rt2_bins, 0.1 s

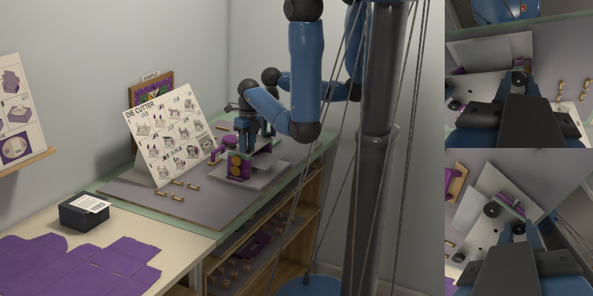R 320 -82 147, 0 0 -100, -64 -77 0, 29. L 319 88 147, 0 0 -100, 30 95 0, 30. Base. Camera -625 1845 1001, 47 -79 -39, -86 -52 1

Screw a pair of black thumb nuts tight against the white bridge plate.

0 128 128 128 128 128 128 143 128 128 128 128 128 128 143 128 128 128
